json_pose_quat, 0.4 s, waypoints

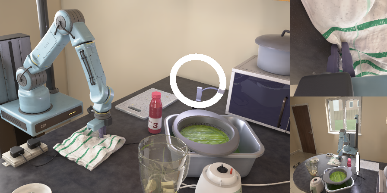R 508 37 20, 0 0 -100, 7 -100 0, 6. Camera 1324 -762 716, -54 73 -41, 80 61 3
{"arm": {"position": [0.508, 0.037, 0.020], "rotation": [0.001, -0.999, -0.037, 0.002], "gripper": 0.006}}

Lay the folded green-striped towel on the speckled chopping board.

{"arm": {"position": [0.499, 0.109, 0.082], "rotation": [-0.002, -1.000, -0.006, 0.004], "gripper": 0.000}}
